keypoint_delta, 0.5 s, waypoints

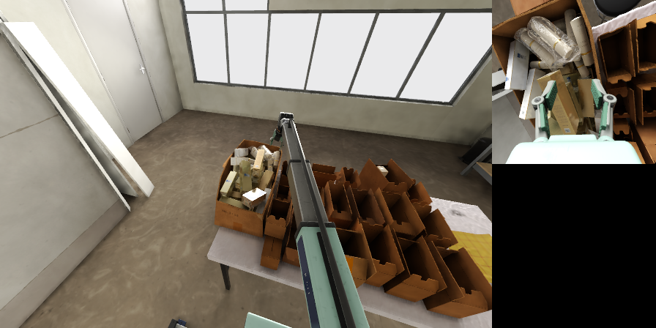R 197 656 973, -10 96 27, 84 22 -49, 60. Base. Camera 974, 0 64 77, 100 0 0

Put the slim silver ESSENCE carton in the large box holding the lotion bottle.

R387515522525521471547485513
